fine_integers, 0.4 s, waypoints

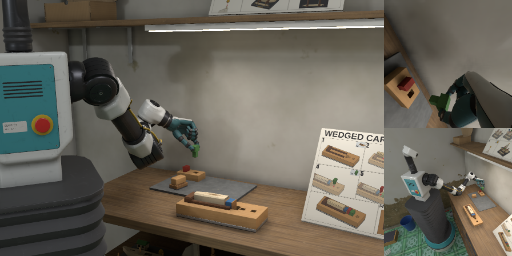R 422 -607 941, -57 -44 -70, 61 -79 0, 16, tips 15 25 124, 15 66 125, 6 45 63, -10 42 56, -22 42 51. Base. Camera -1160 1 1374, 91 -35 -21, -36 -93 -2
42208,-60660,94085,25388,8694,-10749,1590,1509,2472,12419,1549,6648,12496,648,4476,6308,-1004,4173,5646,-2164,4153,5102,0,0,0

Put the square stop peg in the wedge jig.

42479,-60568,94091,25367,8683,-10785,85,1608,3872,12102,1728,5298,12119,649,4478,6298,-1041,4152,5679,-2135,4187,5056,-1280,-643,-488
